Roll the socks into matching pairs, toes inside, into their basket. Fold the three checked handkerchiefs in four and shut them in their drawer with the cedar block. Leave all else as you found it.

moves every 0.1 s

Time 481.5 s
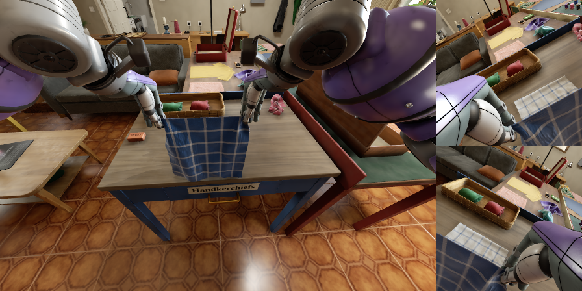C545 R518554327486599499492500600000t515544625i521555627m503547626r487547622e594540290 L465554322514599501509500400000t512458624i520450625m504451626r487453622e393526268 E495545

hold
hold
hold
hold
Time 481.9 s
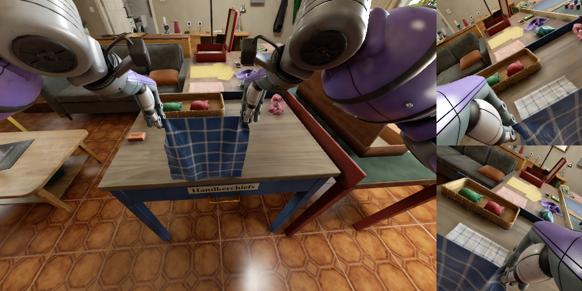C545 R518554327486599499492500600000t515544625i521555627m503547626r487547622e594540290 L465554322514599501509500400000t512458624i520450625m504451626r487453622e393526268 E495545

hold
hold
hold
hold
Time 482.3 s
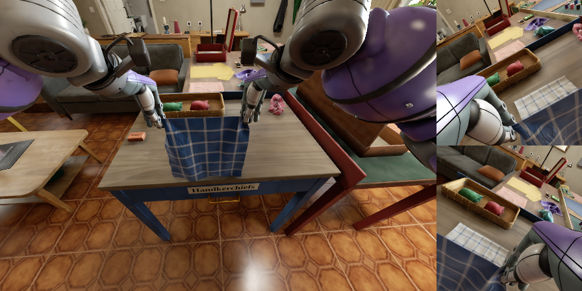C545 R518554327486599499492500600000t515544625i521555627m503547626r487547622e594540290 L465554322514599501509500400000t512458624i520450625m504451626r487453622e393526268 E495545

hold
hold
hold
R500502505 L500503505
R500505510 L499506510
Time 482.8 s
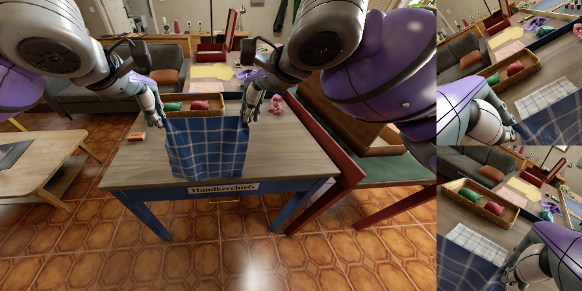C545 R518555328486599499491500600000t515544625i521555627m503547626r487547622e594540290 L465555324514599501509500400000t512458624i520450625m504451626r487453622e393526268 E495545

R499511514 L499510514
R498514516 L499513516
R499513518 L498513518
R498512518 L498513518
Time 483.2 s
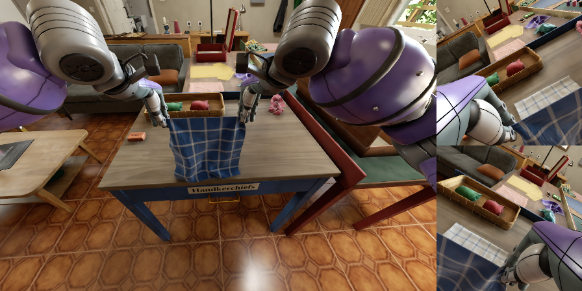C545 R518560335486599498491500600000t515544625i521555627m503547626r487547622e593543291 L464560331514599501509500400000t512458624i520450625m504451626r487453622e394529270 E495545

R498511518 L499511518
R498511518 L498511518
R499510518 L498510518
R499510518 L498510518e505502505
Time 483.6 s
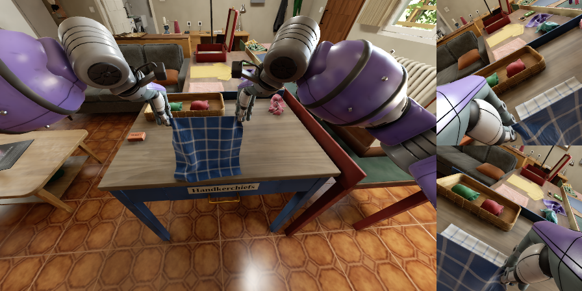C545 R517564343486599498492500600000t515544625i521555627m503547626r487547622e591545291 L464564339514599501509500400000t512458624i520450625m504451626r487453622e397532272 E495545

R498511517 L499511517
R499512516 L498511516
R499512515 L499512515
R499511515 L499512515
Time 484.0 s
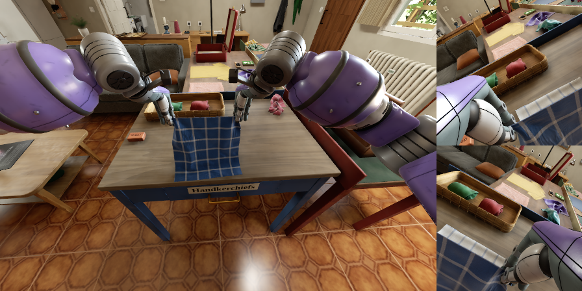C545 R516570350486599498491501600000t515544625i521555627m503547626r487547622e588547292 L463569346514599501509500400000t512458624i520450625m504451626r487453622e399534274 E495545

R499511515 L499512515
R498511515 L498511514
R499512515 L499511515
R499512515 L499511515
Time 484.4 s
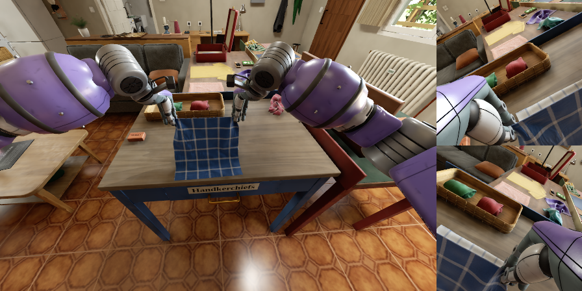C545 R516574356486599498491501600000t515544625i521555627m503547626r487547622e586549293 L463574351514599501509500400000t512458624i520450625m504451626r487453622e401536277 E495545

R499513516 L499513516
R498513518e493502503 L498514518
R498513518e492501504 L498514519
R499513518e492503503 L498514518
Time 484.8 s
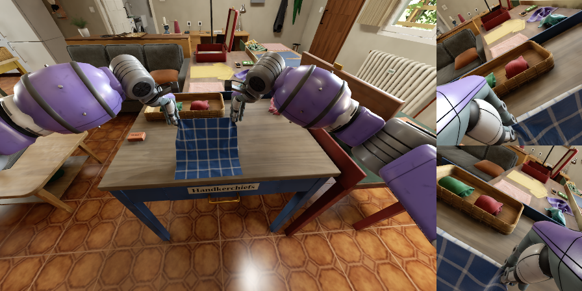C545 R515580364486599498491501600000t515544625i521555627m503547626r487547622e582550295 L462580360514599501509500400000t512458624i520450625m504451626r487453622e405539279 E495545

R499514518e491504503 L498514518
R498513517 L499513517
R499509511 L499508510
hold
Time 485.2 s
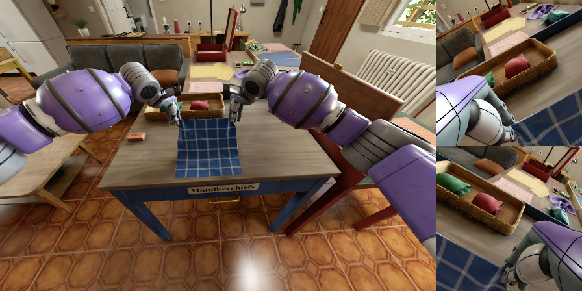C545 R515585370486599498491501600000t515544625i521555627m503547626r487547622e579552296 L461585365514599501509500400000t512458624i520450625m504451626r487453622e409541282 E495545

hold
L500500500
hold
hold
hold
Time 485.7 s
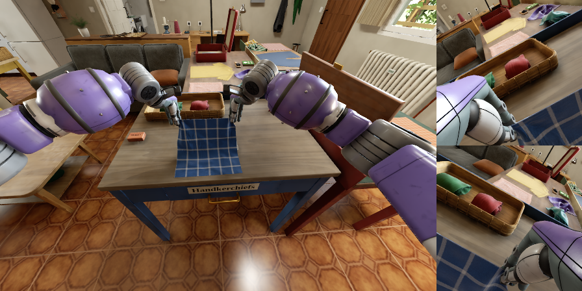C545 R515585370486599499492500600000t515544625i521555627m503547626r487547622e579552296 L461585366514599501509500400000t512458624i520450625m504451626r487453622e409541282 E495545

R501502491504500500500 L501502491504500500500
R502505483508500500500 L502505482508500501500e483503487
R502507479509500501500 L502507478509500501500
R502507479509500501500 L502506479509500501500
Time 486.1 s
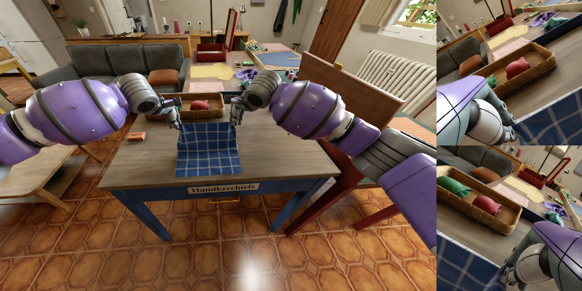C545 R515586365486599508492491599000t515544625i521555627m503547626r487547622e585555292 L462586360513599511509509401000t512458624i520450625m504451626r487453622e403542278 E495545

R502508480509500501500 L502508480508500500500
R501508481508500501500 L501509481508500500500
R501509481507500501500 L501509482507501501500
R502509482507500501500 L501509482507500501500
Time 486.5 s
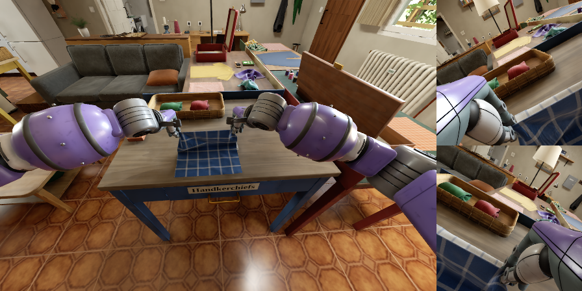C545 R516589357485597519492479598000t515544625i521555627m503547626r487547622e591560286 L462589353512597522509521403000t512458624i520451625m504451626r487453622e398547271 E495545

R502509482507500501500e512507487 L502509482507500500500
R501509482507500500500e511506487 L502510482507500500500
R501511482507500500500 L502511482508500501500
R501513483508500501500 L501513483508500501500
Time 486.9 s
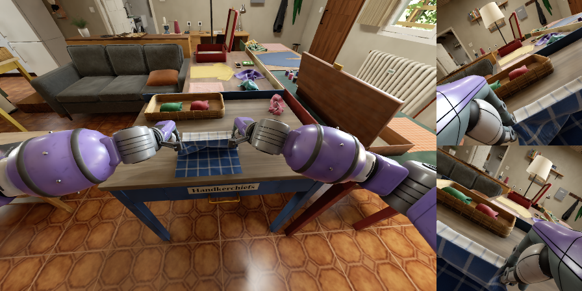C545 R516594349484594531492467594000t515544625i521555627m503547626r487547622e596564280 L463594345511594534508533406000t512458624i520451625m504451626r487453622e395552266 E495545

R502515483508500501500 L501514483507500500500
R502515484507500501500 L501514483507500500500
R501514484507500500500 L502515483507500501500e497512490
R501514483507500500500 L502515484507500501500
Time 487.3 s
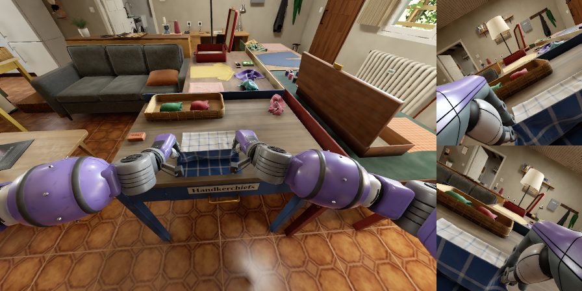C545 R517600342483589542492457590000t515544625i521555627m503547626r487547622e599570273 L464600337510589544508543410000t512458624i520451625m504451626r487453622e393558261 E495545

R501514486506500501500 L501514487506500500500
R501515488505500501500 L501515488505500500500
R501516490504500500500 L501515490504500500500
R501515491504500500500e502506492 L501515490504500500500
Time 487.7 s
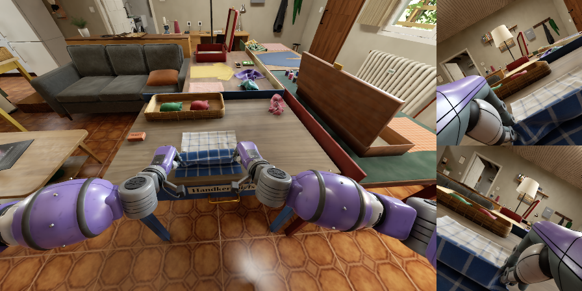C545 R518606337482586549493450586000t515544625i521555627m503547626r487547622e600575267 L464606332510586551508550414000t512458625i520451625m504451626r487453622e393563257 E495545

R501515490504500500500 L501516490504500501500
R501514490503500500500 L500514491504500501500
R500509494 L500508495
L500503498
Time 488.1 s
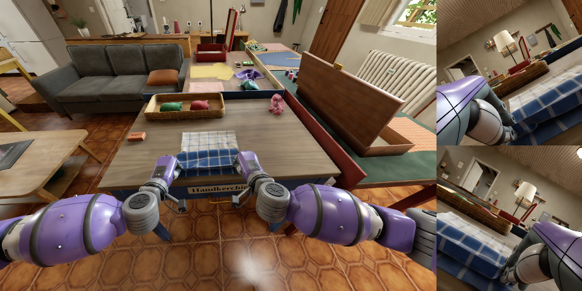C545 R518611333482583552493446584000t515544625i521555627m503547626r487547622e600577264 L464611329509583555507555417000t512458625i520451625m504451626r487453622e393567254 E495545

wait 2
Rt502520492 Lt505482493r500499500
Rt501512495i500490496m501500498r500505500 Lt504490495i500505497m500500498r500495500
Rt500495499i500502499m500512500r500514501 Lt503504499i501490502m500489500r500489500
Rt499484500i500513500m500518500r499518500 Lt503514500i501484501m500488499r499478502
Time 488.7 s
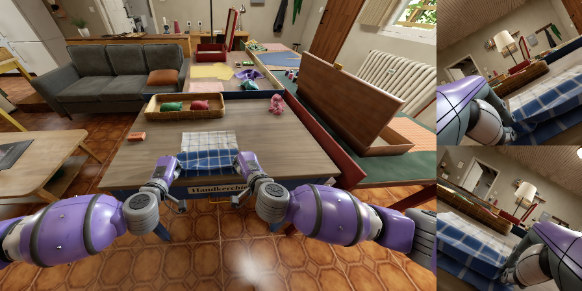C545 R518611333482583552493446584000t516544625i521556627m504550625r487552622e600577264 L464611329509583555507555417000t513458624i521449625m504449625r487449622e393567254 E495545

Rt499481499i500516500m500516500r501512500 Lt503517501i500480501m500483500r500483501
Rt500484500i500511499m500512500r500509499 Li500488499r500491499
Rt500493500i500503499m500505500 Lt500506500i500495499m500493500r501498498
Rt500498500i500498499 Lt500501500
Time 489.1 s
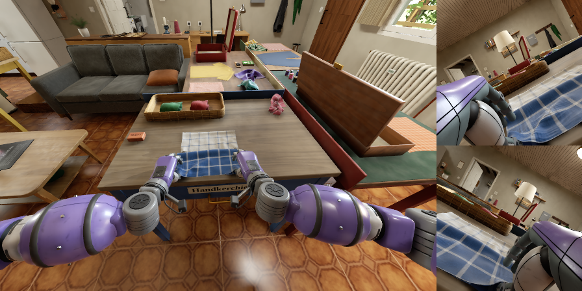C545 R518611333482583552493446584025t515527624i521569626m504567625r487566622e600577264 L464611329509583555507555417026t515473624i521432626m504433625r487433622e393567254 E495545

R501501499 Li500501500r500499500
Rt500498500
R500501499
R500500499 Lt499500500
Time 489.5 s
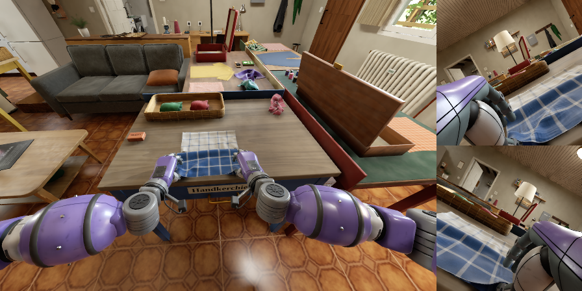C545 R518611333482583552493446584025t515527624i521567626m504568626r487568621e601577264 L464611329509583555507555417026t515474624i521433626m504432625r487432622e393567254 E495545

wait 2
Rt499498501
hold
Rt499497501
R500501499
R502501496t499497500 L499500496
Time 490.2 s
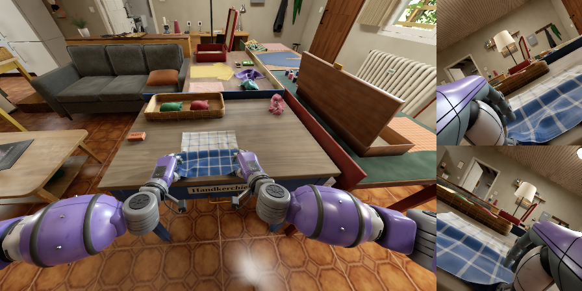C545 R518611332482583552493446584025t515527625i521567626m504568626r487568621e601577264 L464611329509583555507555417026t515473624i521433626m504432625r487432622e393567254 E495545

R503500493 L498499493
R504499492t499496500 L497499491e496496496
R505499492 L497499491
R508498492 L494498491
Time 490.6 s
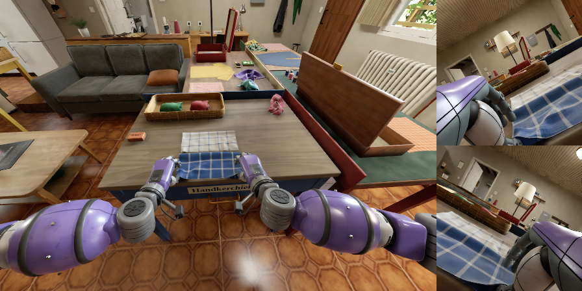C545 R520611329482583552493446584028t515525624i521567626m504568626r487568621e603576262 L463611325509583555507555417026t515474624i521433626m504432625r487432622e392566252 E495545

R511497492 L491498490
R512496492t500501500 L490496489
R512496492 L489495490
R510492496t500502500 L490492494
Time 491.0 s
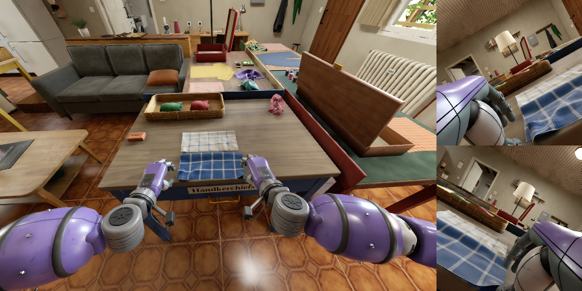C545 R525609325482583552493446584028t515525624i521567626m504568626r487568621e607573258 L458609320509583555507555417026t515474624i521433626m504432625r487432622e388564247 E495545

R509487499 L491488497
R508485501t500501500 L492485499
R508485501 L492485500
R508485501 L492485500
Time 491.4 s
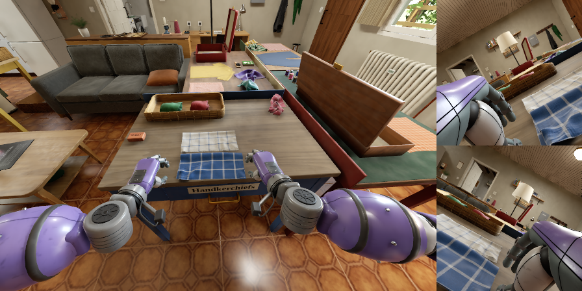C545 R529603326482583552493446584027t515526624i521567626m504568626r487568621e611568257 L455603320509583555507555416026t515474624i521433626m504432625r487432622e385559244 E495545

R508485501e509485500 L492485499
R508485501 L492485499
R508487501 L492487500
R505492500 L495492500
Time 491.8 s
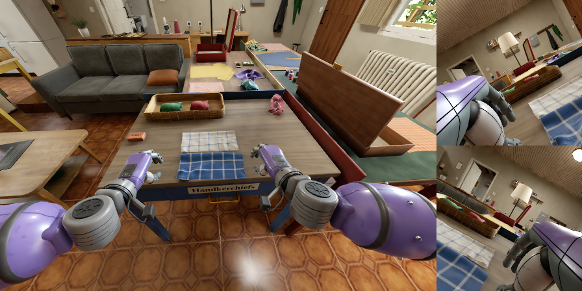C545 R532597326482583552493446584026t515526624i521567626m504568626r487568621e614563257 L451597320509583555507555416026t515474624i521433626m504432625r487432622e382555241 E495545

hold
hold
hold
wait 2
B491500500
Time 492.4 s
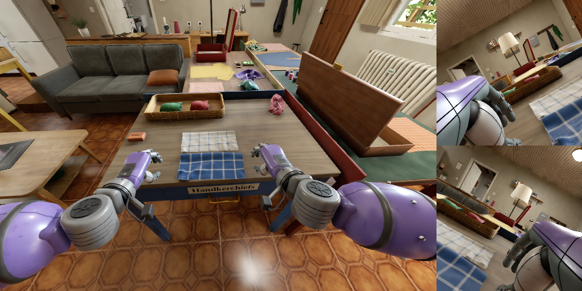C545 R532597326482583552493446584026t515526624i521567626m504568626r487568621e615562256 L451597320509583555507555416026t515474624i521433626m504432625r487432622e382554241 E495545

B477500500
B461500500
B450501500
B445501500
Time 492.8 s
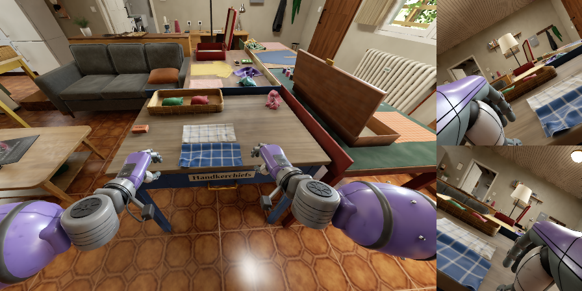C545 R532597326482583552493446584026t515526624i521567626m504568626r487568621e614562260 L451596320509583555507555416026t515474624i521433626m504432625r487432622e381554244 E495545

B447501500
B455500500
B468500499
B485500499
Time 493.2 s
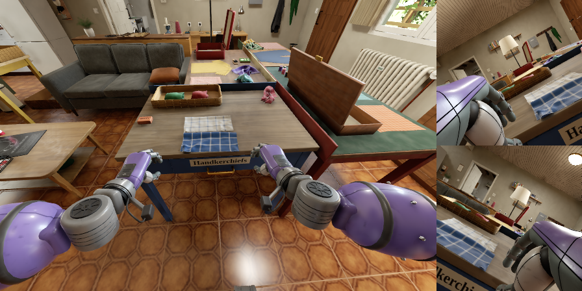C545 R532596326482583553493445584026t515526624i521567626m504568626r487568621e614562259 L451596320509583555507555417026t515474624i521433626m504432625r487432622e381554243 E495545

hold
hold
hold
hold
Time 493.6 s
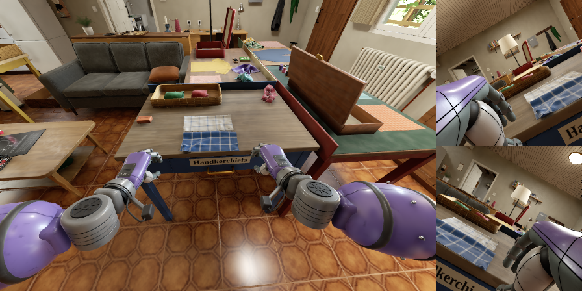C545 R532597326482583552493446584026t515526624i521567626m504568626r487568621e615562256 L451597320509583555507555416026t515474624i521433626m504432625r487432622e382554240 E495545

hold
hold
R490514501504501500500t500499500i500501500m500501500r500501500
R480527502508501499500t500494500i500507500m500506500r500507500
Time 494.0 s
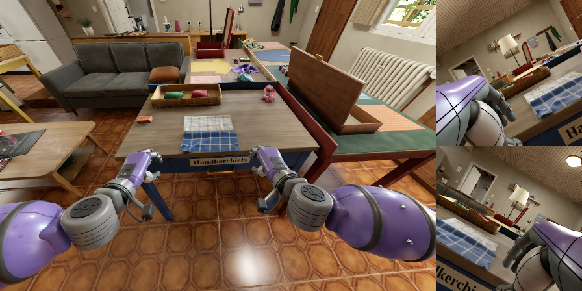C545 R529601326482581556493443582027t515526624i521568626m504568626r487568621e613565257 L451596320509583555507555417026t515474624i521433626m504432625r487432622e382554241 E495545

R476534501509501499500
R477533501510501499500t500495500
R476533501510501499500e472533500
R476532502509502499500e471529502
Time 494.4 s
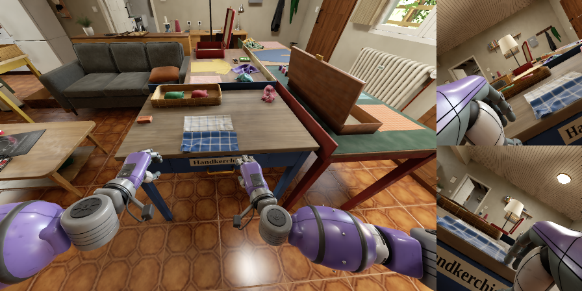C545 R519614328485573567494432573039t515520624i521574626m504574626r487575621e602581257 L451596320509583555507555417026t515474624i521433626m504432625r487432622e382554241 E495545

R477530505509502499500
R479530508508502499500
R481529510508503498500
R481529511508503498500
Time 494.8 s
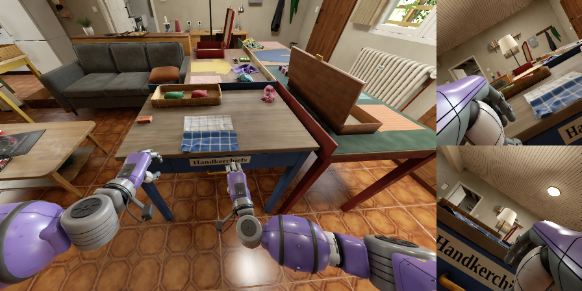C545 R510627332489564576495423563039t515520624i521574626m504574626r487575621e588592257 L451597320509583555507555416026t515474624i521433626m504432625r487432622e382554241 E495545

R480530512507503498500e464517505
R481528511507503499500e464514506
R489516506
R497505502
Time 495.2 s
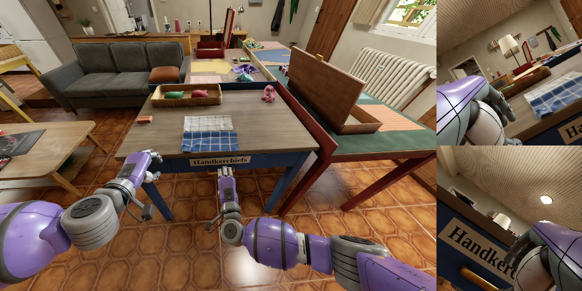C545 R504636335493557582495418557039t515520624i521574626m504574626r487575621e574598259 L452597320509583555507555416026t515474624i521433626m504432625r487432622e382554241 E495545

R500500500500500499500
R500500500
hold
hold
hold
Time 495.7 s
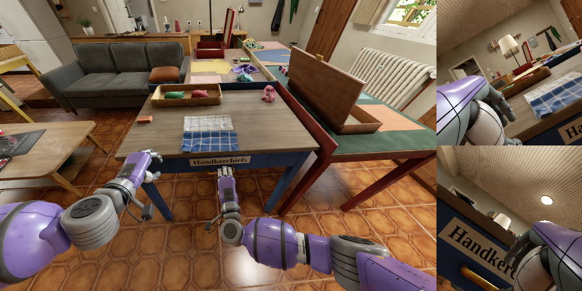C545 R504636336493557582495418557039t515520624i521574626m504574626r487575621e574598259 L451597320509583555507555417026t515474624i521433626m504432625r487432622e382554241 E495545

R499504504t501502500i500499500m500499500r500496500
R498508509501500501500t501507499i500496499m500498499
R497510511502500501500t500503500i500497500m500497500r500499500
R497510511502500500500t500503500i500498500m500499500r500499500
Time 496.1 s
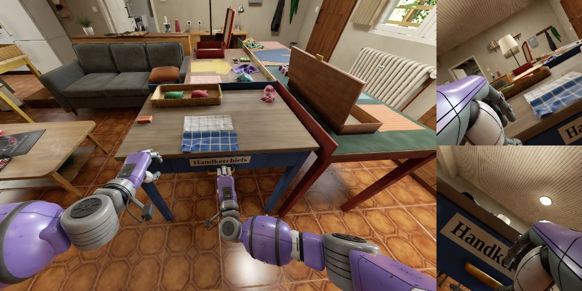C545 R503639339493556583495417556032t515524624i521571625m504571625r487572621e571599260 L451597320509583555507555416026t515474624i521433626m504432625r487432622e382554241 E495545

R497510510t500508498i500495499m500497499
R497509510501500500500t500501500i500499500m500499500
R498508510t500498500
R499507510
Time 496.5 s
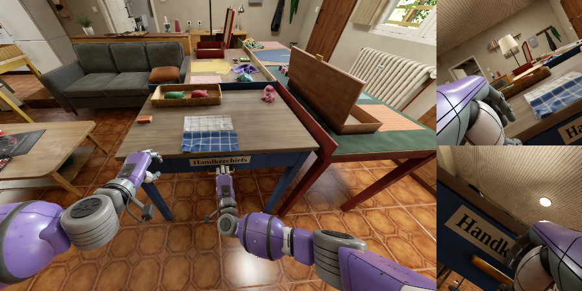C545 R502643344493555583495416554030t515525624i521570625m504570625r487571621e566599262 L451597320509583555507555417026t515474624i521433626m504432625r487432622e382554241 E495545

R499507511
R499506510
R500504506
hold
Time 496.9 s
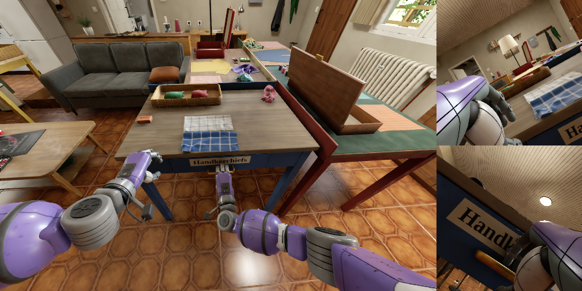C545 R502645347493555583495416554031t515524624i521570625m504570625r487571621e562599263 L451597320509583555507555417026t515474624i521433626m504432625r487432622e382554241 E495545

R500500500
hold
Rt500501500i500497500m500497500r500498500
Rt500504500i500495500m500495500r500495500
Rm500495500
Ri500495500m500495500r500495500
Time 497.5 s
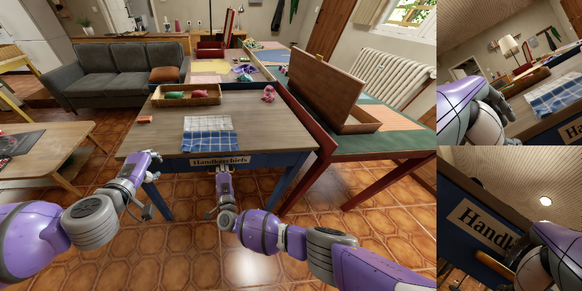C545 R502645347493555583495416554024t515527624i521566625m504566625r487567621e562599263 L451597320509583555507555417026t515474624i521433626m504432625r487432622e382554241 E495545

Rt500503500i500495500m500495500r500495500
Rt500503500i500495500m500495500
Ri500495500m500495500r500495500
Rt500503500i500495500m500495500r500495500
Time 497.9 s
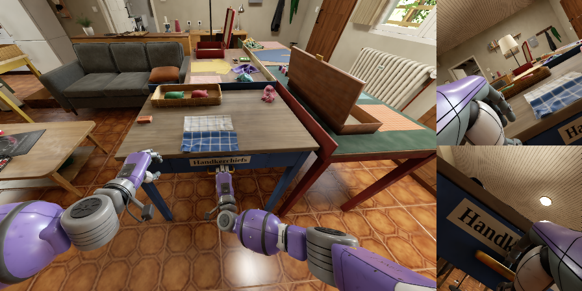C545 R502645347493555583495416554016t515530624i521560625m504560625r487562621e562599263 L451597320509583555507555417026t515474624i521433626m504432625r487432622e382554241 E495545

Rt500503500i500495500m500495500r500495500
Rt500504501i500494500m500494500r501500500
Rt500504500i500500499m500500499
Rt500504500i500501499
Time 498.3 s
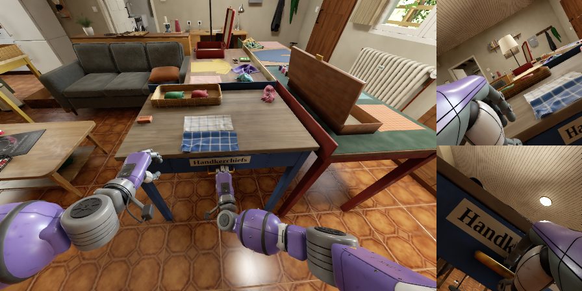C545 R502645347493555583495416554009t515533625i521557626m504557626r487559622e562599264 L451597320509583555507555417026t515474624i521433626m504432625r487432622e382554241 E495545

Rt500506500
hold
Rt500505500
Rt500507498i499496499m501498499r500499500
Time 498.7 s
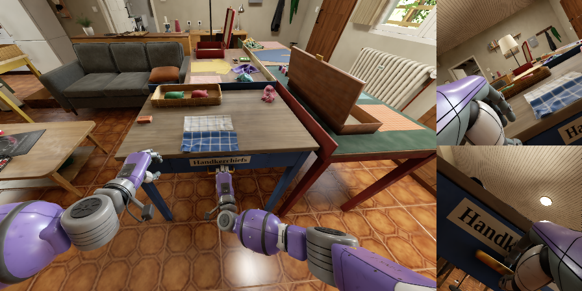C545 R502645347493555583495416555006t515538625i521559625m504559625r488561622e562599263 L451597320509583555507555417026t515474624i521433626m504432625r487432622e382554241 E495545

Rt502522490i499487495m501493497r500497499
Rt504535481i499479491m501488495r500495498
Rt505537478i499477489m500487494r500493497
hold
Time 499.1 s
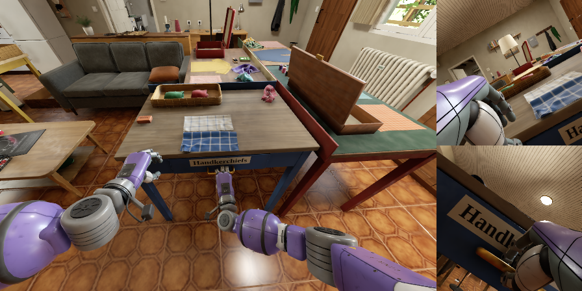C545 R502646347493555583495417555000t515544622i524554624m504552623r488557620e562599263 L451597320509583555507554416026t515474624i521433626m504432625r487432622e382554240 E495545

Rm500492496
Rt506532482m501495498
Rr501496499
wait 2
R501493491
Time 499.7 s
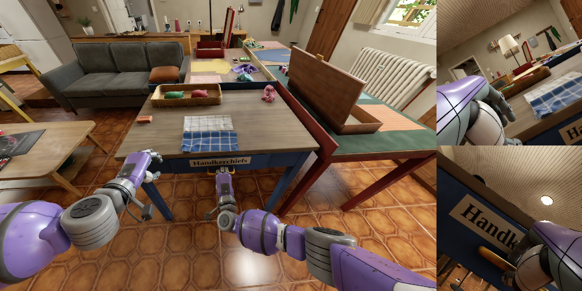C545 R502647347493555583495417555000t515545622i520554624m504552623r488556620e562599263 L451597320509583555507555416026t515474624i521433626m504432625r487432622e382554240 E495545

R501493484
R502494481
R502494481
R502494481t506532481i500480491m500494497r500496498
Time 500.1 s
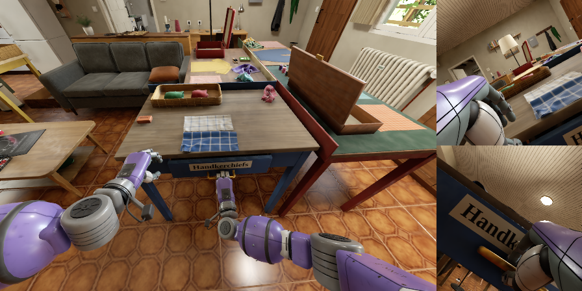C545 R503647340493556583495417555000t515545622i520554624m504552623r488556621e565600260 L451597320509583555507555416026t515474624i521433626m504432625r487432622e382554240 E495545

R502493481
R502493481e509500495
R502494481
R502494482
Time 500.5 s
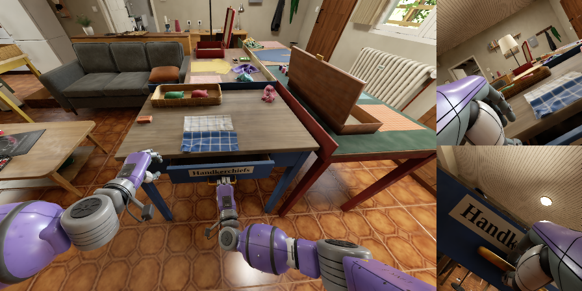C545 R503647333493555583495417555000t515545622i520553624m504551623r488556620e568601257 L451597320509583555507555416026t515474624i521433626m504432625r487432622e382554240 E495545

R502494481
R502494481
R502494481
R502494481
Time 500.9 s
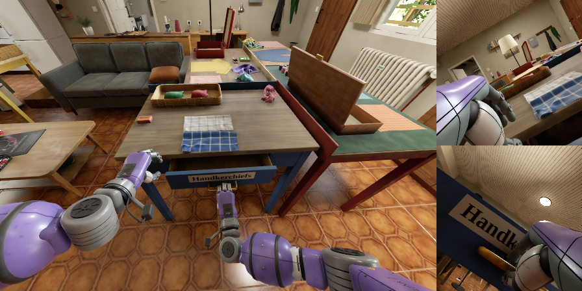C545 R504647326493555583495417555000t515545622i520553624m504551623r488556620e570602253 L451597320509583555507554416026t515474624i521433626m504432625r487432622e382554240 E495545

R502494480t507533481i499480490m501496498
R502494480
R502494482
R502494488
